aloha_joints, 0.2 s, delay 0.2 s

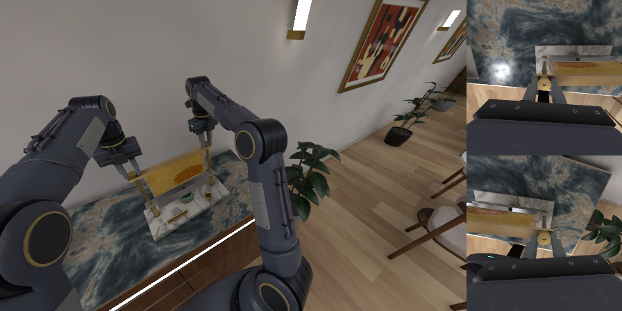R joints -15 36 -14 49 -12 97 164, 565 -234 299, 0 0 -100, 32 -95 0, 27. L joints -42 43 -33 52 2 94 -163, 537 55 299, 0 0 -100, 1 -100 0, 26. Torso joints 583. Base. Camera 46 -46 686, 65 -40 -65, -53 -85 0
[-0.731, 0.758, -0.572, 0.915, 0.041, 1.648, -2.852, 0.24, -0.269, 0.633, -0.250, 0.857, -0.208, 1.687, 2.856, 0.24, 0.583, 0.000, 0.000, 0.000]

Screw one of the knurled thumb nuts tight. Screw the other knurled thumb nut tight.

[-0.737, 0.765, -0.593, 0.911, 0.056, 1.652, -2.745, 0.37, -0.259, 0.635, -0.229, 0.853, -0.218, 1.692, 2.747, 0.38, 0.583, 0.000, 0.000, 0.000]
